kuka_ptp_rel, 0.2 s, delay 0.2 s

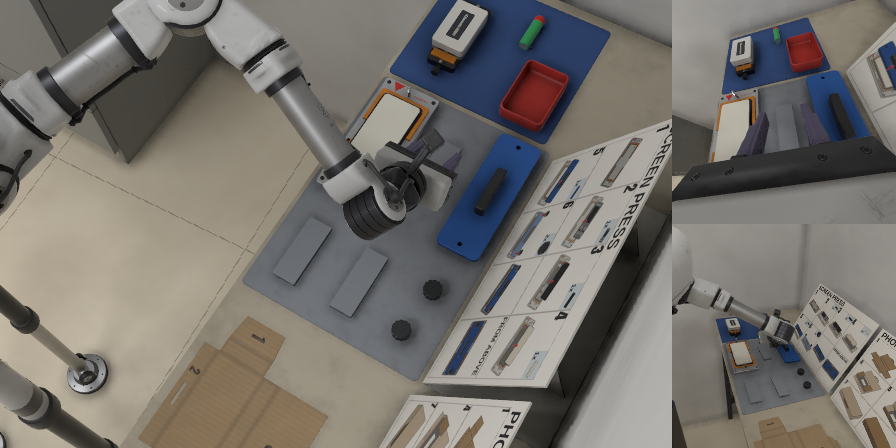R joints -6 104 117 99 129 88 -124, 816 -241 86, 76 31 -58, 38 -92 0, 45. Torso joints 630. Base. Camera 346 -746 1278, 21 38 -90, 81 -59 -6

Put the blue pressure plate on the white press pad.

PTP_REL {A1 4.60, A2 -1.80, A3 0.28, A4 -6.61, A5 0.17, A6 -0.18, A7 2.27}
